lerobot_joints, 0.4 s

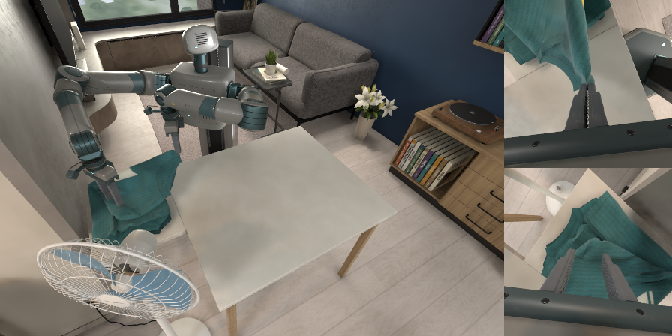R joints 116 20 -120 77 -61 73 -116, 714 -121 172, 6 6 -100, -28 -96 -7, 50. L joints 112 20 -88 121 112 -88 34, 426 15 217, 1 0 -100, -92 -39 -1, 3. Torso joints 546. Base. Camera 1210 514 968, -70 -15 -70, -23 97 3
{"right_j1.pos": 116.3, "right_j2.pos": 20.2, "right_j3.pos": -119.7, "right_j4.pos": 77.1, "right_j5.pos": -61.2, "right_j6.pos": 72.8, "right_j7.pos": -116.1, "right_grip.pos": 39, "left_j1.pos": 112.0, "left_j2.pos": 19.5, "left_j3.pos": -87.5, "left_j4.pos": 120.7, "left_j5.pos": 112.0, "left_j6.pos": -87.8, "left_j7.pos": 34.1, "left_grip.pos": 3, "t1.pos": 546.1, "forward.pos": 0.0, "left.pos": 0.0, "turn_left.pos": 0.0}

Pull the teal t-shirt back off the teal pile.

{"right_j1.pos": 115.0, "right_j2.pos": 17.0, "right_j3.pos": -117.1, "right_j4.pos": 77.9, "right_j5.pos": -62.6, "right_j6.pos": 74.8, "right_j7.pos": -129.7, "right_grip.pos": 39, "left_j1.pos": 116.3, "left_j2.pos": 17.7, "left_j3.pos": -87.6, "left_j4.pos": 127.2, "left_j5.pos": 116.1, "left_j6.pos": -83.1, "left_j7.pos": 55.3, "left_grip.pos": 2, "t1.pos": 546.8, "forward.pos": 0.1, "left.pos": 0.1, "turn_left.pos": 0.0}
